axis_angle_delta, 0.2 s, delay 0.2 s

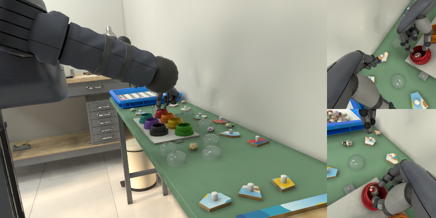R 493 259 53, -20 32 -93, 84 54 0, 13, tips 16 27 124, 15 66 125, 6 44 68, -10 41 60, -21 40 55. L 470 390 137, 0 0 -100, -91 42 0, 96, tips 15 12 123, 21 -106 124, 4 -106 125, -13 -107 122, -28 -104 102. Base. Camera 179 -829 301, 27 94 -22, 95 -30 -8

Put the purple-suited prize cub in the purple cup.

right position: 0.0 0.0 0.5; gripper: 0.9; thumb: 0.0 0.1 0.1; index: 0.0 -0.1 0.0; middle: 0.0 0.0 0.6; ring: 0.0 -0.1 0.5; little: 0.0 -0.1 0.4
left position: 0.0 0.0 0.0
base: 0.0 0.0 0.0
